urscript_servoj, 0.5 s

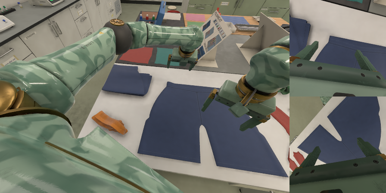R joints 113 22 -107 108 -104 91 -125, 408 -61 1071, 0 0 -100, 0 100 0, 110. L joints 92 19 -99 58 99 -87 94, 657 190 998, 30 15 -94, 43 -90 -1, 110. Torso joints 381. Base. Head 35 52. Camera 112 43 1411, 50 35 -79, 57 -82 0
servoj([1.9638, 0.3924, -1.8625, 1.8879, -1.8170, 1.5816, -2.1815]) # right
rq_move(0) # right
servoj([1.6092, 0.3266, -1.7269, 1.0097, 1.7357, -1.5122, 1.6403]) # left
rq_move(0) # left
set_torso([0.381])
set_base([0.000, 0.000, 0.0000])
set_head([0.6112, 0.9086])

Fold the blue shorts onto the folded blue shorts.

servoj([2.0001, 0.3979, -1.8633, 1.9319, -1.8205, 1.5707, -2.1391]) # right
servoj([1.5491, 0.3714, -1.5450, 1.1009, 1.6254, -1.6365, 1.7107]) # left
set_torso([0.336])
